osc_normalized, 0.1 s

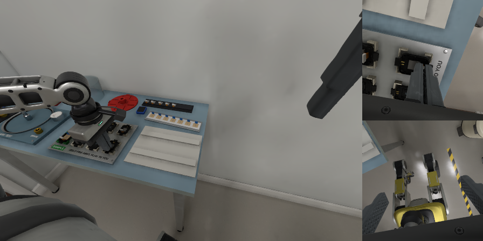R 267 -97 334, 0 0 -100, 0 -100 0, 110. L 269 374 41, 0 0 -100, -98 -19 0, 2. Base. Head 25 42. Camera 116 35 408, 67 31 -67, 42 -91 0

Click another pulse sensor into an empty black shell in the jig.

[0.000, 0.000, 0.000, 0.000, 0.000, 0.000, -1.00, 0.000, 0.000, -0.013, 0.000, 0.000, 0.007, 1.00, 0.000, 0.000, 0.000, 0.000, 0.000]
